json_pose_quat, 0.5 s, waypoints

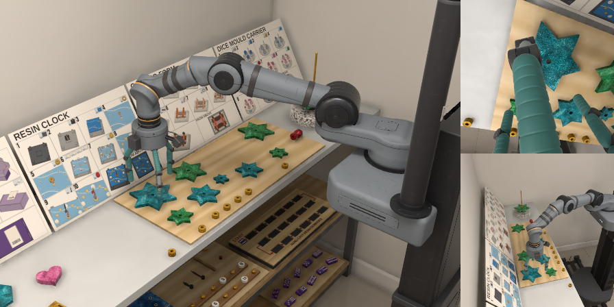R 670 258 86, 0 0 -100, 87 -50 0, 120. Base. Camera -420 1245 1075, 54 -66 -52, -77 -63 1
{"arm": {"position": [0.670, 0.258, 0.086], "rotation": [0.001, -0.866, -0.500, 0.000], "gripper": 0.120}, "base": [0.000, 0.000, 0.000]}

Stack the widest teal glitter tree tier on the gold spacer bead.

{"arm": {"position": [0.670, 0.255, 0.016]}}
